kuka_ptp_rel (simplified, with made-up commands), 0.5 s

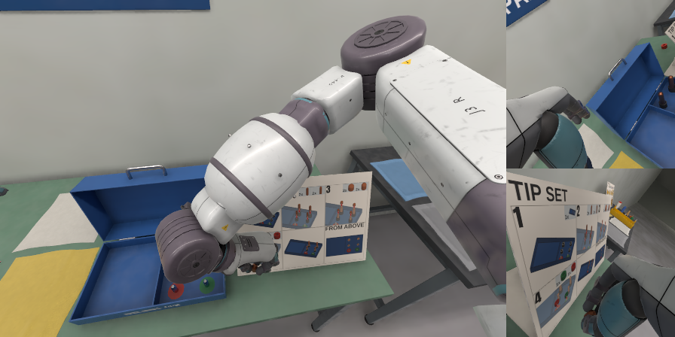R joints 124 14 -118 135 -87 99 20, 393 -49 141, -1 0 -100, 13 -99 0, 5, tips 22 44 153, 30 70 154, 6 69 154. L joints 80 110 -52 125 108 -52 -10, 487 497 356, 1 1 -100, -90 44 -1, 119, tips 22 14 152, 30 -130 154, 6 -130 154. Torso joints 480. Base. Head -10 42. Camera 198 -14 649, 73 -13 -67, -17 -98 0

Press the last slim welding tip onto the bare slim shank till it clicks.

R: PTP_REL {A1 1.11, A2 -6.22, A3 2.10, A4 -2.22, A5 -5.02, A6 1.47, A7 -12.07}
R: GRIP(0.0)
L: PTP_REL {A1 0.00, A2 0.03, A3 -0.07, A4 0.00, A5 0.02, A6 0.05, A7 -0.05}
